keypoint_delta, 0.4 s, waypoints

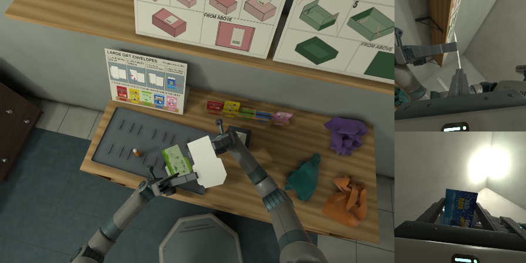R 26 758 217, -50 -75 -43, -79 60 -14, 94. L -1 812 135, 78 -61 13, -50 -75 -44, 0. Base. Camera 1131, 1 93 36, 100 -1 0

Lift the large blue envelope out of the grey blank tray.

R501500500512490503487510498 L500500500500501500500501500 B500500500
